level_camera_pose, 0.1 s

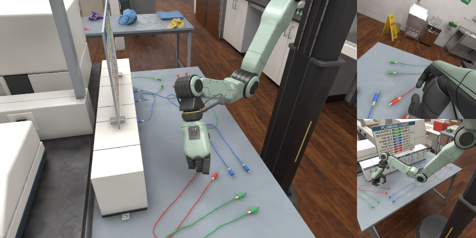R 92 592 567, 19 97 13, -3 13 -99, 9, tips 22 37 129, 24 76 131, 8 53 89, -13 49 80. Base. Camera 680, 0 58 81, 100 0 0
R523648392519597513497513401009t500500500i500500500m500500500r500500500 B500500500

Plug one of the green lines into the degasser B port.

R529650383523596514518510402009r500500499
